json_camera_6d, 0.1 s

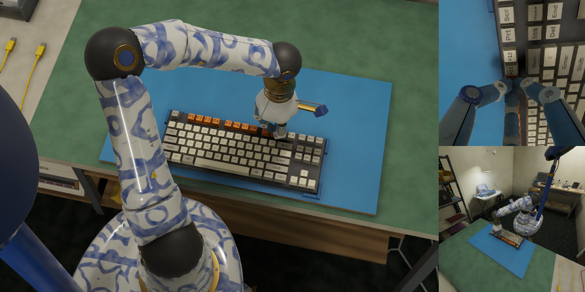R 122 -40 1382, 3 46 89, -73 61 -30, 0, tips 0 -7 147, 5 4 147, -7 3 147. Base. Camera 2132, -3 -46 -89
{"arm": {"position": [0.122, -0.040, 1.382], "rotation": [0.680, 0.641, -0.357, -0.733, 0.613, -0.296], "gripper": 0.000, "thumb": [0.000, -0.007, 0.147], "index": [0.005, 0.004, 0.147], "middle": [-0.007, 0.003, 0.147]}, "base": [0.000, 0.000, 0.000]}

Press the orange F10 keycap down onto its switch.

{"arm": {"position": [0.122, -0.041, 1.380], "rotation": [0.680, 0.641, -0.356, -0.733, 0.613, -0.296], "gripper": 0.000, "thumb": [0.000, 0.001, 0.143], "index": [-0.004, -0.002, 0.142], "middle": [0.002, -0.002, 0.141]}, "base": [0.000, 0.000, 0.000]}
